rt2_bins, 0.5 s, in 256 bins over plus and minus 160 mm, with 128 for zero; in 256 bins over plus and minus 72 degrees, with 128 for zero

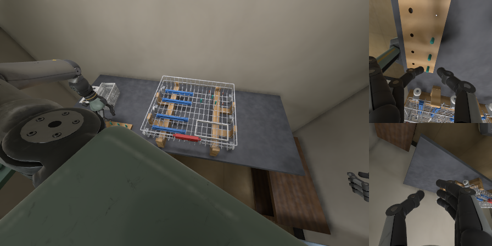R 494 -449 267, 46 45 -77, -81 56 -16, 25, tips 0 -22 145, 23 20 147, 0 21 146, -23 20 147. L 238 662 107, 0 -26 -97, 89 44 -12, 27, tips 0 23 145, 23 -103 129, 0 -21 146, -23 -103 129. Base. Camera 110 38 737, 45 28 -85, 54 -84 0

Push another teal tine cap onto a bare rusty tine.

0 128 128 128 128 128 128 204 128 128 128 128 128 128 128 128 128 128 128 128 110 148 101 127 126 120 201 128 128 128 128 128 128 128 128 128 128 128 128 128 128 128
